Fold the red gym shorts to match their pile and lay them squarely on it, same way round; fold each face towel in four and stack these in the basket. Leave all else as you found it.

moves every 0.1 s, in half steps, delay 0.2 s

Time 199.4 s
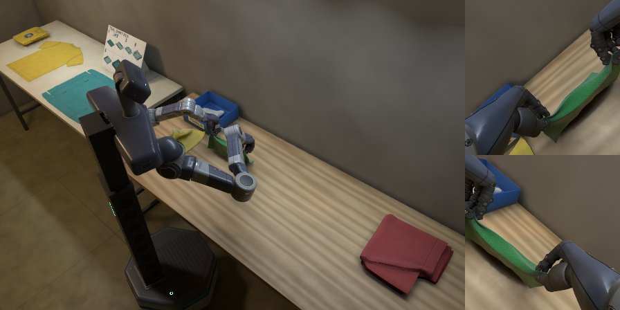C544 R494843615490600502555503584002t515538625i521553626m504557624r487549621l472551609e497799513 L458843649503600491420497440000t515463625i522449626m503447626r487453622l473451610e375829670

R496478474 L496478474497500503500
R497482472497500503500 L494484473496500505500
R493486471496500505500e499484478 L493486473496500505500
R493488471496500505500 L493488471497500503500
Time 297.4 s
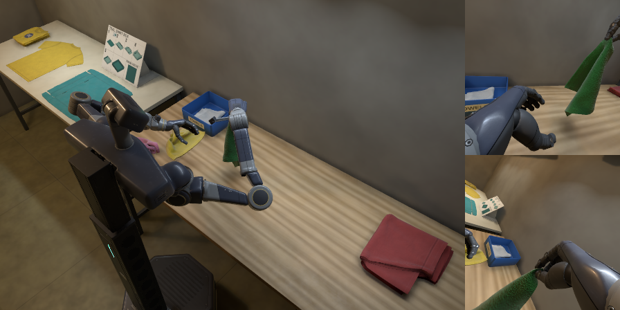C544 R489774599497586550496450586000t517542624i524556627m505540622r487547622l472549610e512787489 L433825622564563457434517427063t515492624i521414625m504414625r488414622l472412609e311768621

hold
hold
hold
hold
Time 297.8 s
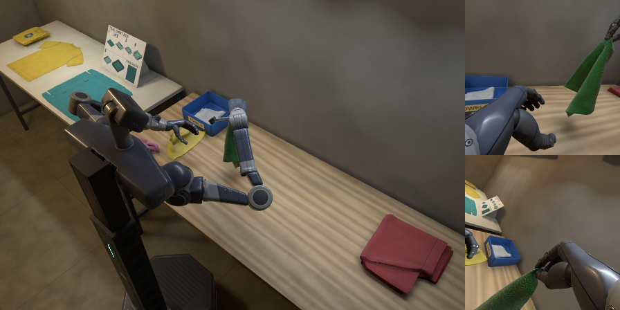C544 R489774599497586550496450586000t517542624i524556627m505540622r487547622l472549610e512787489 L433825622564563457434517427063t515492624i521414625m504414625r488414622l472412609e311768621

hold
hold
hold
hold
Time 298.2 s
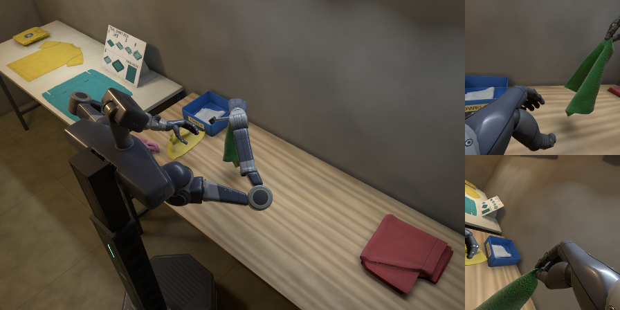C544 R489774599497586550496450586000t517542624i524556627m505540622r487547622l472549610e512787489 L433825622564563457434517427063t515492624i521414625m504414625r488414622l472412609e311768621

hold
hold
hold
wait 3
L512490508496500498500t500491500i500508500m500508500r500507500l500509500e513496510
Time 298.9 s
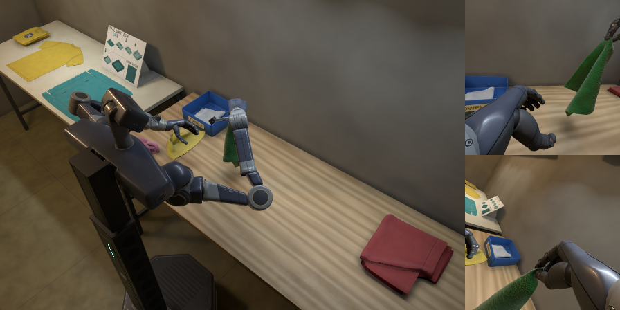C544 R489774599497586550496450586000t517542624i524556627m505540622r487547622l472549610e512787489 L433825622564563457434517427063t515492624i521414625m504414625r488414622l472412609e311768621

L529482518493500497500t500486500i500513500m500512500r500512500l500514500e533486524
L542478523490502498500i500512500m500512500r500512500l500513500e547472532
L548476524488502497500t500498500i500503500m500501500r500506500l500504500e558468532
L556476523485500495500t500494499i500503499m500502499r500505500l500502500
